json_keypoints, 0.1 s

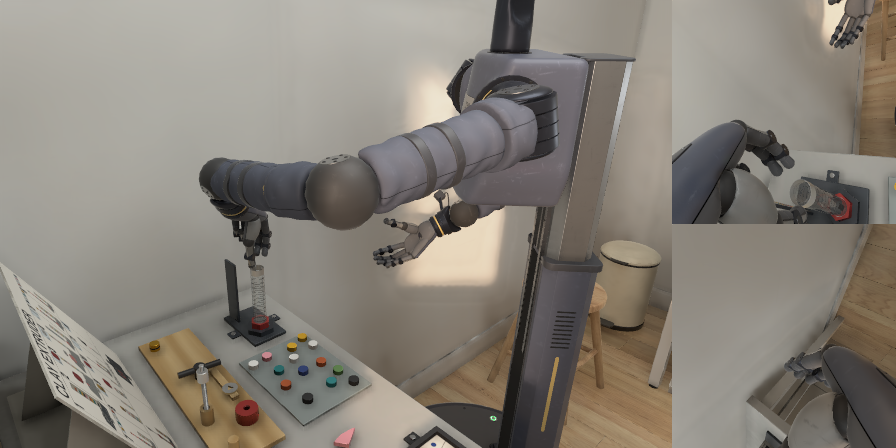R 272 -201 96, 94 32 11, 20 -25 -95, 96, tips 15 -12 123, 21 106 124, 4 106 125, -13 107 122, -28 104 102. L 531 115 186, 0 0 -100, 10 99 0, 38, tips 15 -20 124, 24 -73 125, 6 -73 125, -10 -41 65, -22 -40 58. Base. Camera 279 1027 638, 9 -92 -38, -100 -10 0
{"right": {"points": [159.2, -239.2, 81.8, 260.7, -186.9, 150.5, 283.8, -215.5, 40.5], "thumb": [15.0, -12.0, 123.1], "index": [21.1, 105.7, 124.2], "middle": [4.0, 106.3, 125.3], "ring": [-12.5, 106.7, 121.6], "little": [-28.1, 104.4, 102.2]}, "left": {"points": [530.6, 115.1, 306.4, 533.5, 144.0, 186.3, 527.7, 86.1, 186.4], "thumb": [15.0, -20.1, 124.2], "index": [24.0, -73.1, 125.3], "middle": [6.5, -73.4, 124.8], "ring": [-9.8, -40.6, 64.9], "little": [-21.8, -39.8, 57.9]}, "base": [0.0, 0.0, 0.000]}

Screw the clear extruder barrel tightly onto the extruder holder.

{"right": {"points": [159.1, -239.3, 81.7, 260.6, -187.0, 150.5, 283.7, -215.7, 40.5], "thumb": [14.9, -12.0, 123.1]}, "left": {"points": [530.6, 115.0, 306.3, 534.0, 147.9, 186.3, 527.3, 82.0, 186.3], "thumb": [15.0, -7.1, 126.2], "index": [21.0, -89.1, 127.3], "middle": [5.5, -57.4, 112.8], "ring": [-9.8, -40.6, 64.8], "little": [-21.5, -39.8, 58.0]}, "base": [-0.3, 0.0, 0.000]}
